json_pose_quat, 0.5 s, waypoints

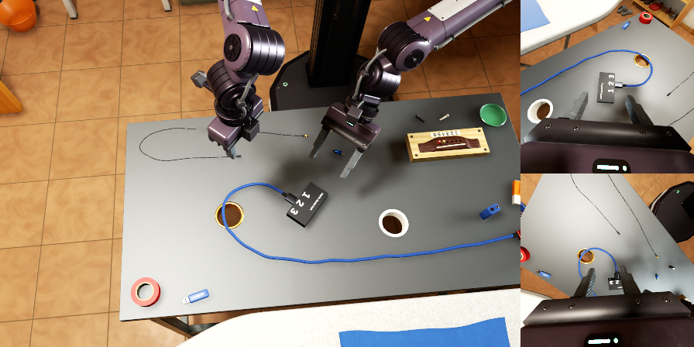R 592 -383 202, 0 0 -100, -74 67 0, 44. L 616 -188 125, 50 -45 -74, -67 -74 0, 70. Camera 1031 -364 1027, -41 2 -91, 9 100 -2
{"right": {"position": [0.592, -0.383, 0.202], "rotation": [0.002, -0.406, 0.914, 0.001], "gripper": 0.044}, "left": {"position": [0.616, -0.188, 0.125], "rotation": [0.130, 0.871, -0.335, 0.334], "gripper": 0.070}}

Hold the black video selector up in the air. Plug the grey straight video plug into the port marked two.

{"done": true}
